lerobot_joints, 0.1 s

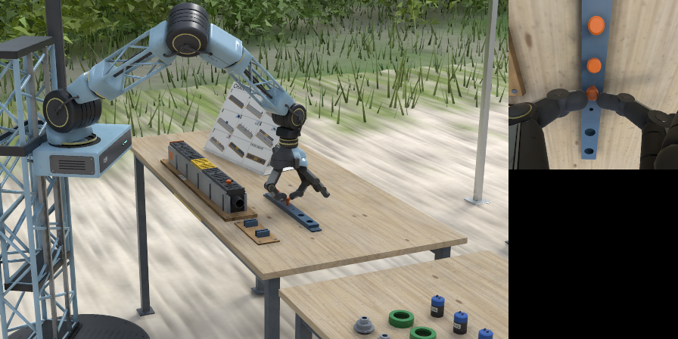R joints 23 54 46 102 -53 47 18, 721 114 39, 0 0 -100, 86 52 0, 10, tips 0 -19 158, 30 121 160, 0 14 159, -30 121 160. Torso joints 502. Base. Camera 989 -2410 925, -14 94 -30, 99 15 0
{"j1.pos": 22.9, "j2.pos": 54.4, "j3.pos": 46.0, "j4.pos": 102.3, "j5.pos": -52.5, "j6.pos": 47.3, "j7.pos": 18.4, "grip.pos": 6, "thumb_x.pos": 0.0, "thumb_y.pos": -19.0, "thumb_z.pos": 157.6, "index_x.pos": 30.3, "index_y.pos": 121.1, "index_z.pos": 159.9, "middle_x.pos": 0.0, "middle_y.pos": 14.1, "middle_z.pos": 159.4, "ring_x.pos": -30.3, "ring_y.pos": 120.8, "ring_z.pos": 160.2, "t1.pos": 502.0, "forward.pos": 0.0, "left.pos": 0.0, "turn_left.pos": 0.0}

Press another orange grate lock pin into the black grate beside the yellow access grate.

{"j1.pos": 23.1, "j2.pos": 53.9, "j3.pos": 46.3, "j4.pos": 102.5, "j5.pos": -52.1, "j6.pos": 47.6, "j7.pos": 18.3, "grip.pos": 0, "thumb_x.pos": 0.0, "thumb_y.pos": -15.8, "thumb_z.pos": 156.9, "index_x.pos": 30.3, "index_y.pos": 113.1, "index_z.pos": 165.9, "middle_x.pos": 0.0, "middle_y.pos": 9.5, "middle_z.pos": 157.8, "ring_x.pos": -30.3, "ring_y.pos": 112.8, "ring_z.pos": 166.2, "t1.pos": 502.0, "forward.pos": 0.0, "left.pos": 0.0, "turn_left.pos": 0.0}
